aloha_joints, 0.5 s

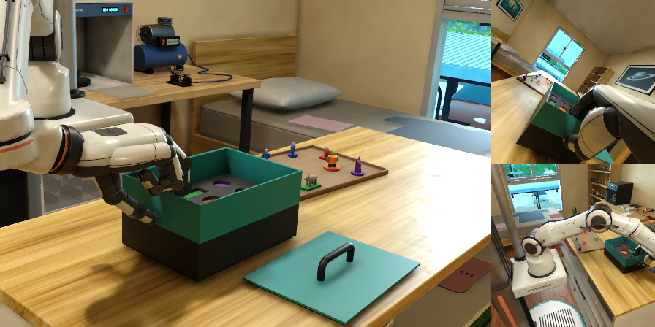R joints 33 58 65 -81 -122 92, 642 -129 955, 5 52 -86, 12 85 52, 23, tips 21 43 176, 34 87 177, 9 88 178, -15 59 85, -31 57 77. Torso joints 559. Base. Camera 1320 -712 1314, -63 72 -31, 74 67 6
[0.580, 1.016, 1.132, -1.415, -2.123, 1.613, 0.17, 0.021, 0.043, 0.176, 0.034, 0.087, 0.177, 0.009, 0.088, 0.178, -0.015, 0.059, 0.085, -0.031, 0.057, 0.077, 0.559, 0.000, 0.000, 0.000]

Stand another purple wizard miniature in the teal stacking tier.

[0.581, 0.962, 1.141, -1.386, -2.164, 1.675, 0.18, 0.021, 0.044, 0.177, 0.034, 0.088, 0.178, 0.009, 0.089, 0.178, -0.014, 0.056, 0.091, -0.030, 0.056, 0.084, 0.559, 0.000, 0.000, 0.000]
